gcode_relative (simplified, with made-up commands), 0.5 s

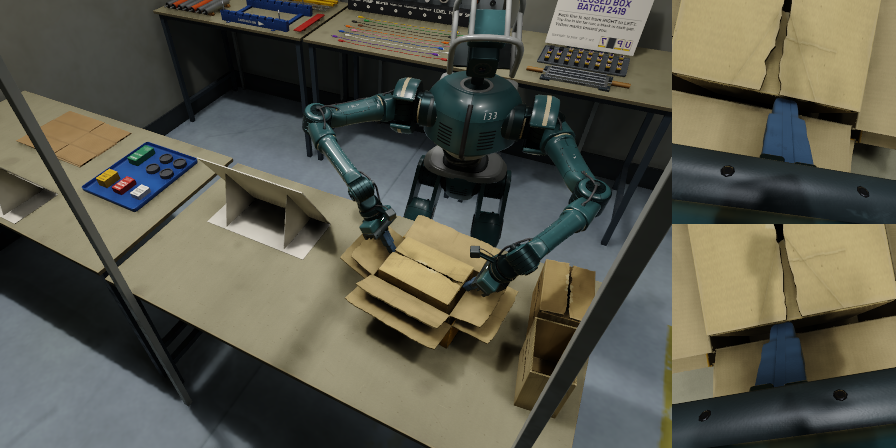R 495 -130 148, 13 50 -86, 96 -27 -1, 0. L 564 110 146, -15 -50 -85, -96 28 0, 0. Base. Camera 1436 94 1170, -67 -28 -69, -35 93 -4

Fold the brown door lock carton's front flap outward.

T1 G91 G1 X0.8 Y2.3 Z2.9 A0.0 B-0.2 C-0.1 S0.4
T2 G91 G1 X0.2 Y-2.8 Z3.6 A0.0 B0.0 C0.0 S0.2
